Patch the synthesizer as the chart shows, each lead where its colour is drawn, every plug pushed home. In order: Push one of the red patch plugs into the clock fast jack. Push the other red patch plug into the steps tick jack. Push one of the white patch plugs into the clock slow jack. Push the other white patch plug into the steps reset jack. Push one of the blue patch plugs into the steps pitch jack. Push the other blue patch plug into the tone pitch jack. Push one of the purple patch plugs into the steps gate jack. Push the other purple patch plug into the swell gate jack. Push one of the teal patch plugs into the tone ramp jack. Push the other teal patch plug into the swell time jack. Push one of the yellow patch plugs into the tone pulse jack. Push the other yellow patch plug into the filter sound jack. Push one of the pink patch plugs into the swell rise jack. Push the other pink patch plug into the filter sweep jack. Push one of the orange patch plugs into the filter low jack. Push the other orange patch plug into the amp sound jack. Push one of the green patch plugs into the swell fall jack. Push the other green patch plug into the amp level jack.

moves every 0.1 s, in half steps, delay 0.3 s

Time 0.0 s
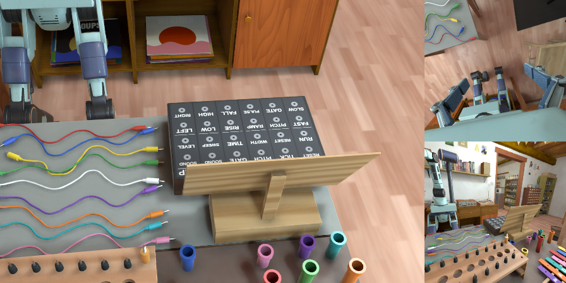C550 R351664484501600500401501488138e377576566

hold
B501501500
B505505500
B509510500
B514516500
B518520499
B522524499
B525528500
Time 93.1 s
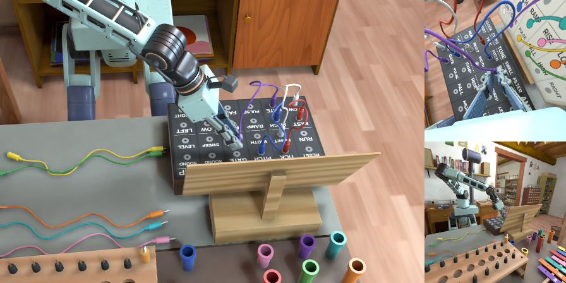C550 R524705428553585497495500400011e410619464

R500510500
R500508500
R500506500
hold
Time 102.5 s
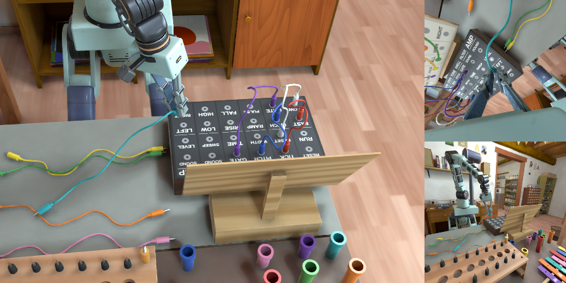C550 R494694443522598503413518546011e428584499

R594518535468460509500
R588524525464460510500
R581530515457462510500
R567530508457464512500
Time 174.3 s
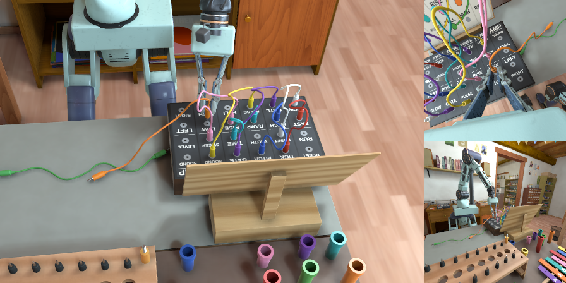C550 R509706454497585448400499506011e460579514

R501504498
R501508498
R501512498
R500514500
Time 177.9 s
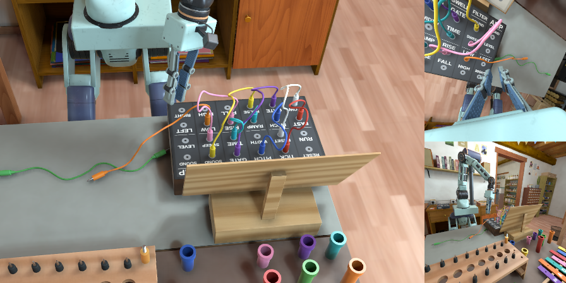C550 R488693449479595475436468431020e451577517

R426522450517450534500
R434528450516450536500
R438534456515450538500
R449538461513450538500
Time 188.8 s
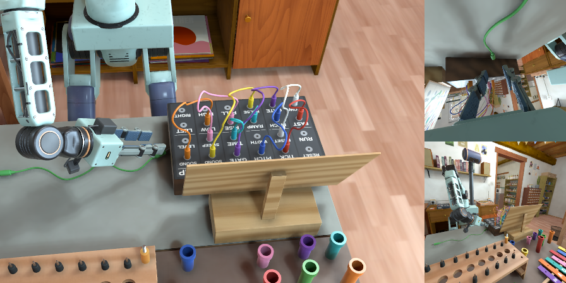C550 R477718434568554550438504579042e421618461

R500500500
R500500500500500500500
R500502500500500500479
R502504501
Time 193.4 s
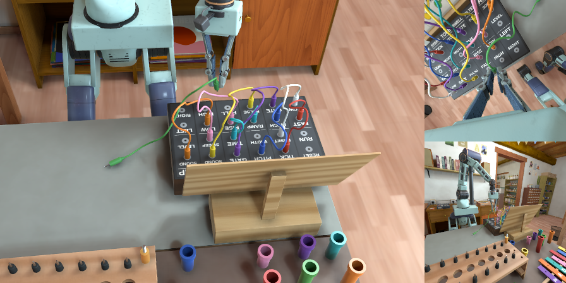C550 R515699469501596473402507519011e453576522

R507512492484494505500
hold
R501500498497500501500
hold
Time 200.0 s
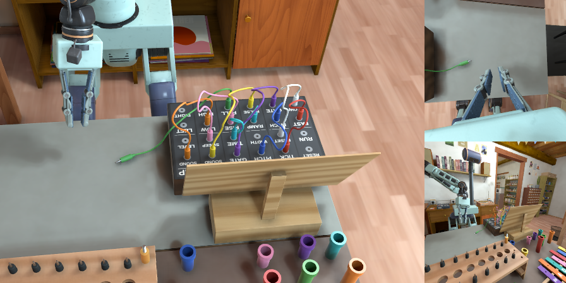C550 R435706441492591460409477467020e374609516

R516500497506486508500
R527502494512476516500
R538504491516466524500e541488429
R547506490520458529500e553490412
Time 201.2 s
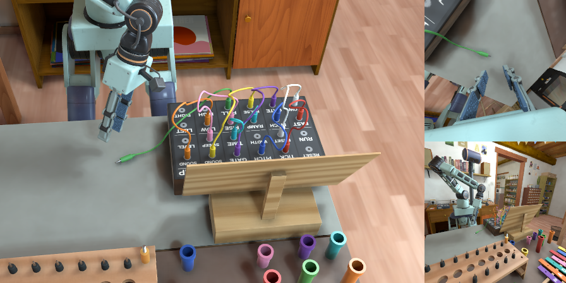C550 R456710437469592477470467410044e401607481

R528524496522450532500e569532452
R521522498520456529500e557528463
R515518500518462524500e548524473
R508514500513472519500
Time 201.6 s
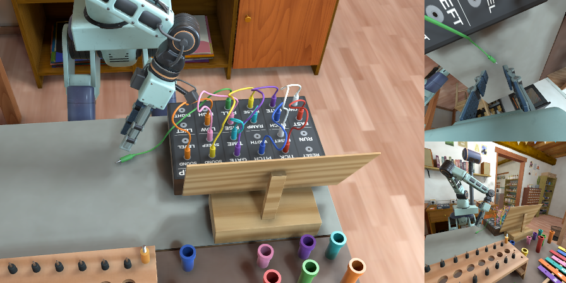C550 R464715436454586478514483402044e418613466

R504508499507482511500
R502504501503492505500
hold
hold
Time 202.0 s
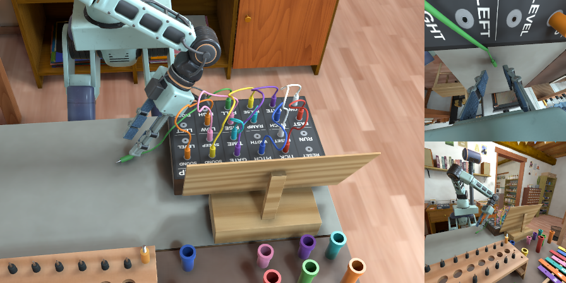C550 R467718436446580476540499408044e429618459

hold
R496504499501498498477
R493510496500496500500
R489516495500494500500
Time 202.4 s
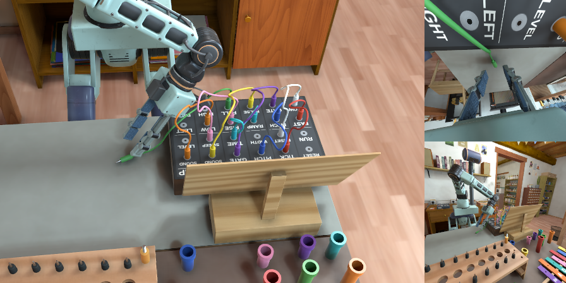C550 R467719436445580475542500409044e430619459

R487522496500492500500
R487526496500494500500
R490528497500496500500
R495526496500496500500e495520490
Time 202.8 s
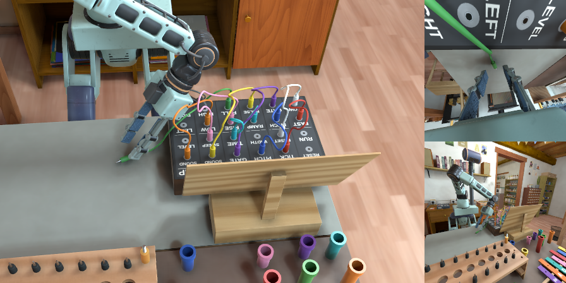C550 R466721435446580473545500411044e429619459

R498520499
R498514499
R500508500
hold
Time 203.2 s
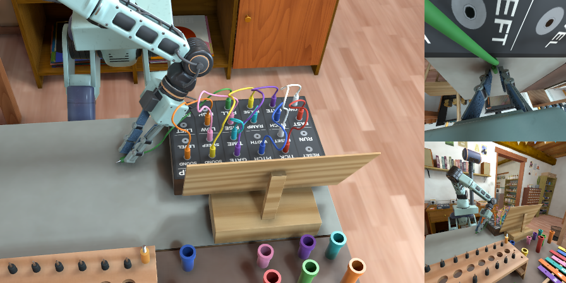C550 R464727434447580471548500412021e428622457

R500504500
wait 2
R500504500501500498490
R500504500501500498490
R500504500500500500490
R500504500500500500487
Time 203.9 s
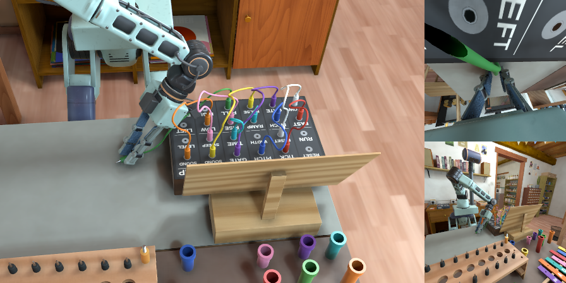C550 R464728434447580471548500412021e428623457

hold
hold
hold
hold
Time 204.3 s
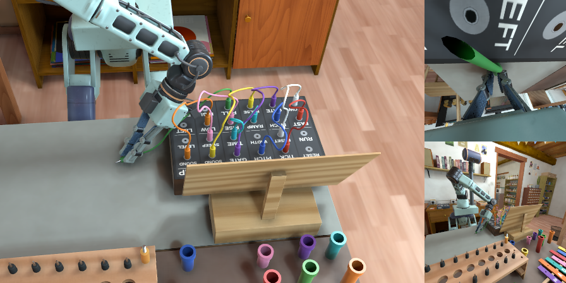C550 R464728435447580471548500412012e428623457

R501498498
R501488498501500496500
R500468500504504489500
R502446501507506479500e438462537
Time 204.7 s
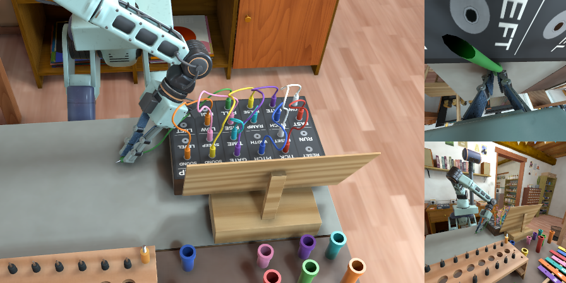C550 R464728435447580471548500412011e428623457

R504430499509510465500e410460554
R511416499512514454500e389468568
R518414502515516444500e381488572
R529420503515518440500e387514561
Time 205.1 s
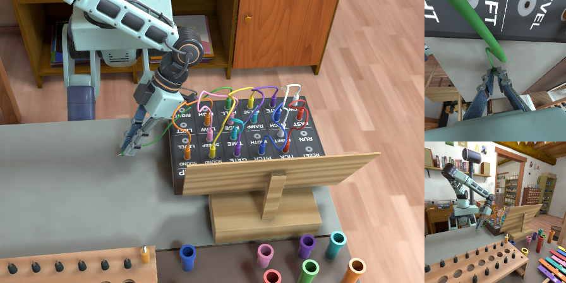C550 R464720435456587475545497411011e421618461

R537436501515520438500e400536546
R547452504515520438500e414554534
R553470504515520438500e421574524
R557488505513520437500e425590519
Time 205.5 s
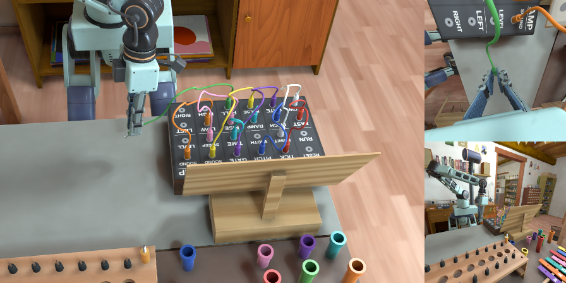C550 R469702435494599488531490405011e396615476

R556506503513520437500e428610517
R553522504513518437500
R549530503512516441500
R543534503509514444500
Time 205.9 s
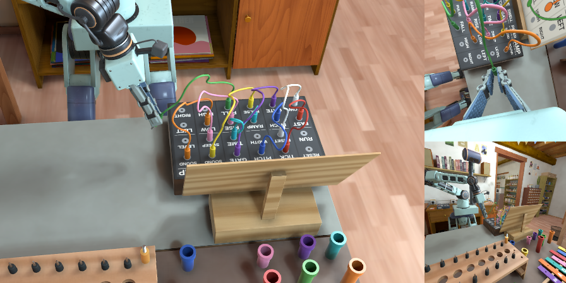C550 R481696436539592496512491401011e379630482

R531530501507510458500
R518524502504508472500
R512514502502504486500
R506506502502502494500
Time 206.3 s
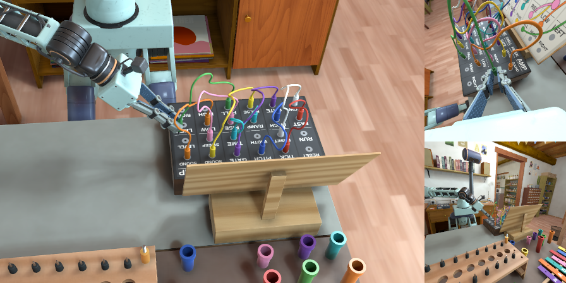C550 R490702436573568496497497400011e367657487

hold
hold
hold
R498506499
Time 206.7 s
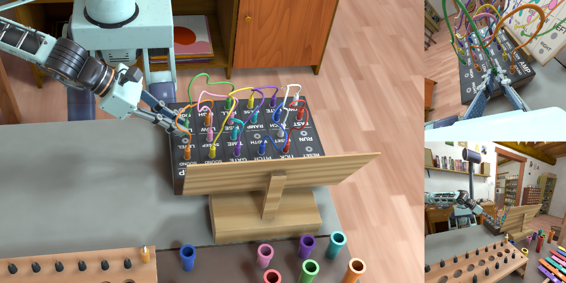C550 R493704436580560495494500400011e365667490

R498510499
R500512500
R500512500e503514499
R500512500e503514499
R500512500
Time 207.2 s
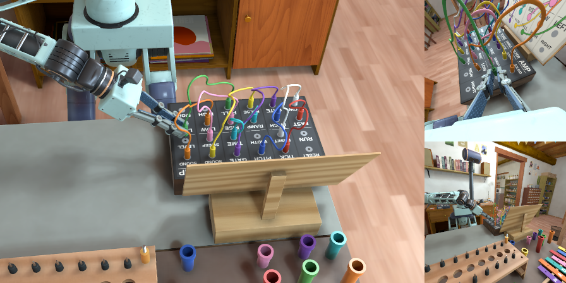C550 R492706436580560495494500400011e365668490

R500510500
R500506500
hold
hold
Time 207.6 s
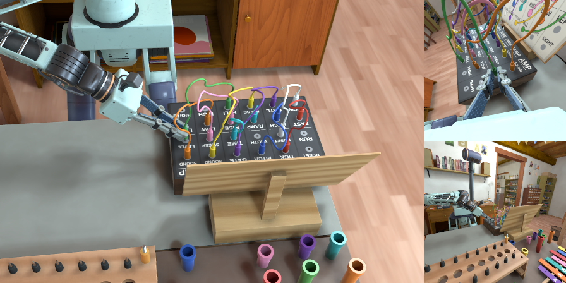C550 R492708436580560495494500400011e365670490

R500508500
R500514500
R500520500
R500526500
R500526500
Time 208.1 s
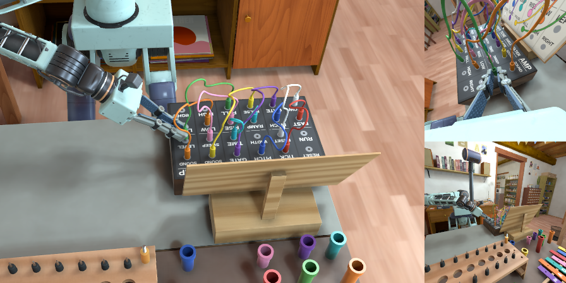C550 R492709436580560495494499400011e365671490

R500528500
hold
hold
R500516500
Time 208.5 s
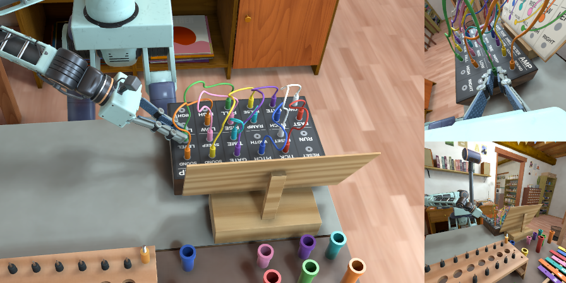C550 R492710436581558495494499400011e364673491

R500504500502498507510
R500502500502498507507
hold
hold
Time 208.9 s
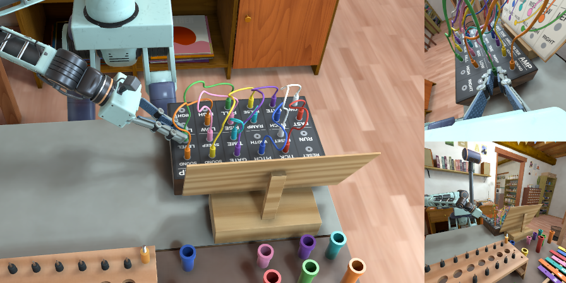C550 R492710436581558495494499400011e364673491

R499496502
R500480500
R502464501
R502474501e498490499
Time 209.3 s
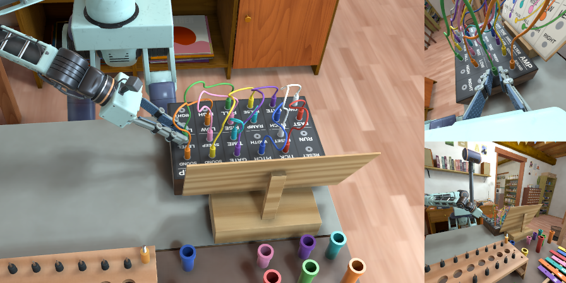C550 R492710436580560496495500400018e365671490

Re500504500
R501498498
R501500498500500500482
R500502500
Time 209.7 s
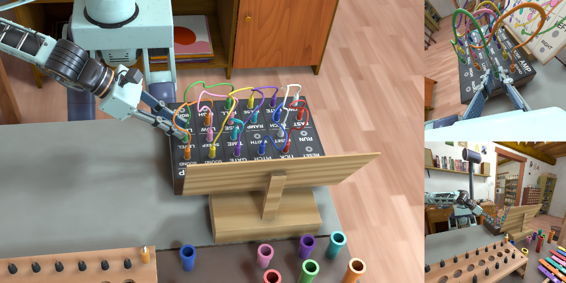C550 R492705437579561496495500400018e365668490

hold
hold
hold
hold
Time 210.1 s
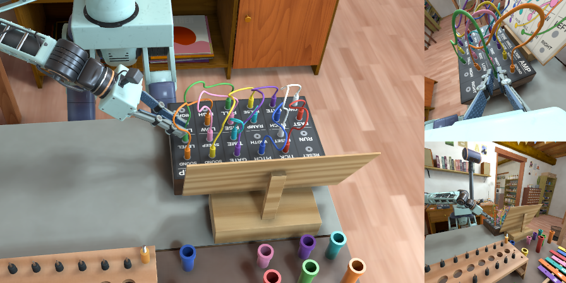C550 R492705436579561496495500400008e365668490

R500502500
R500508500
R500516500
R500526500
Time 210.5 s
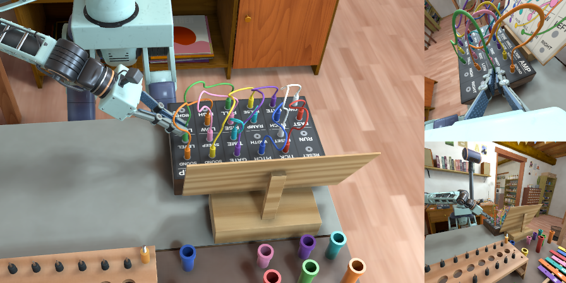C550 R492705436579561496495500400005e365668490

R500532500
R502534501
hold
hold
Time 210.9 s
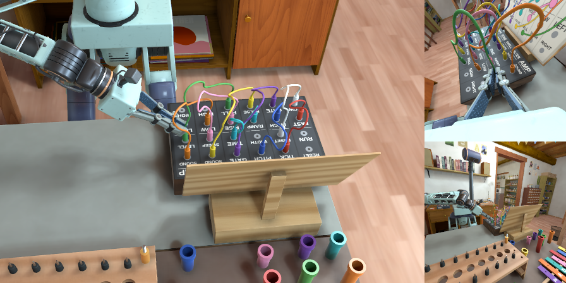C550 R492705437581559495495499400004e365670490

hold
R504536499
R506536500
R506536500
R506530500
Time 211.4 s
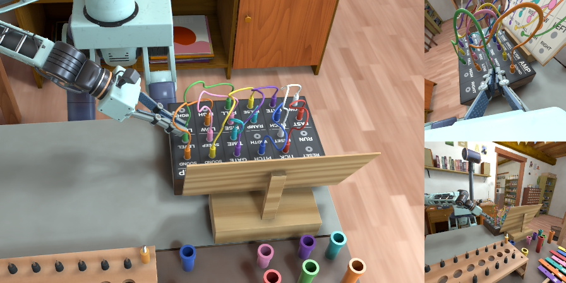C550 R492705437581558495495499400005e364671491

hold
hold
R502518501
R500506500502500507514
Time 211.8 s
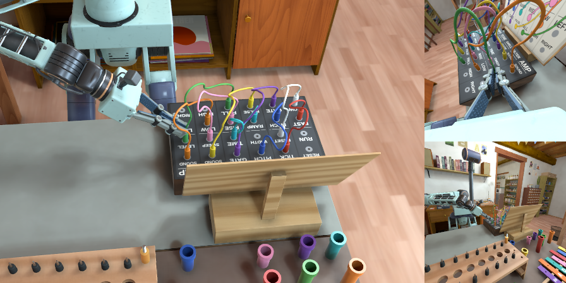C550 R492706436581559495495499400004e365671490

R497504501
R500502500
hold
R498498499500500500500
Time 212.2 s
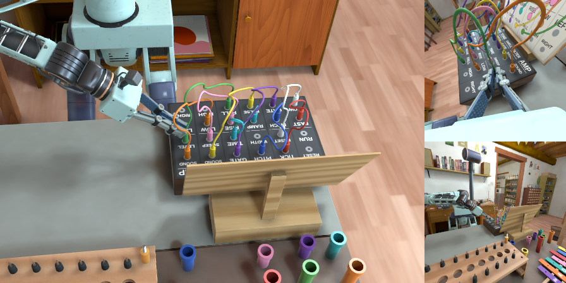C550 R492707436580560496495500400009e365669490

R494496500
R487490502
R474482502e487506521
R461474503500500500540
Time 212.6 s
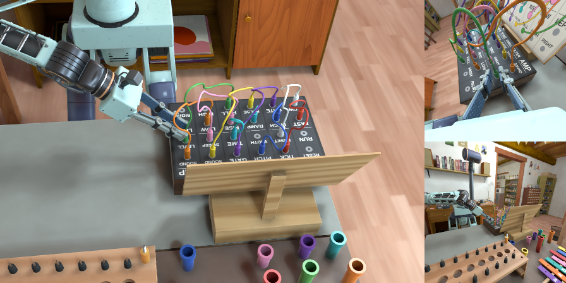C550 R492706437579561496495500400020e365668490

R447468502
R434464503
R424464503
R419464504e480508552
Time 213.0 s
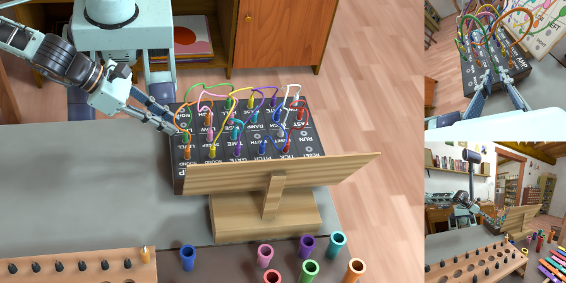C550 R485702437579561495495500400022e363669494

R425468504e484512545
R434474505
R453482502
R470488501
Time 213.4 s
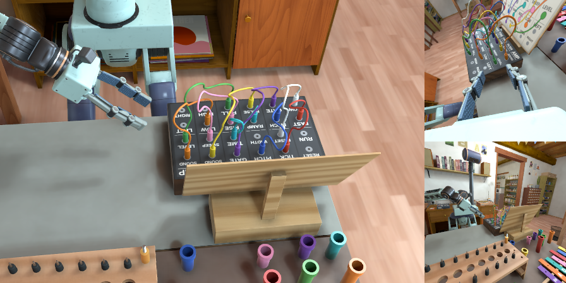C550 R469693438579561495494499400060e358669505

R487496500
hold
hold
hold
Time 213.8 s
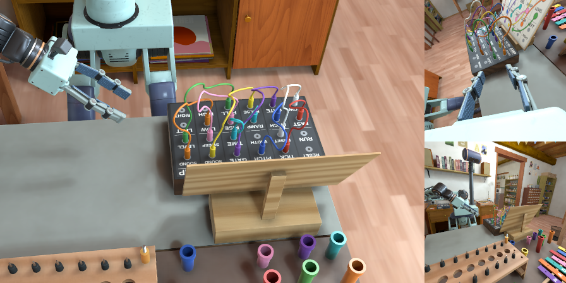C550 R459690439579561496495500400060e356669512

hold
hold
hold
hold
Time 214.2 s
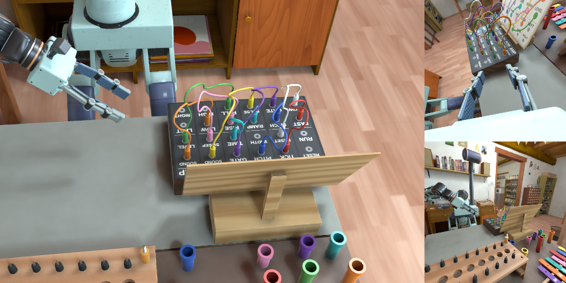C550 R459690438579561496495500400060e356669512

hold
hold
hold
hold
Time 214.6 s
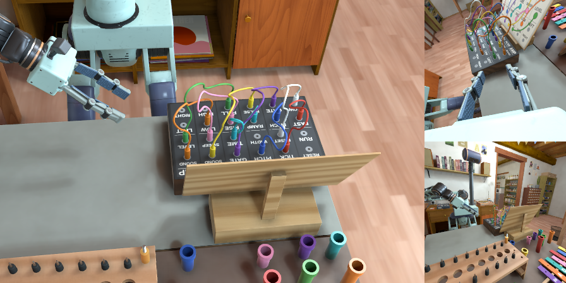C550 R459690438579561496495500400060e356669512

done
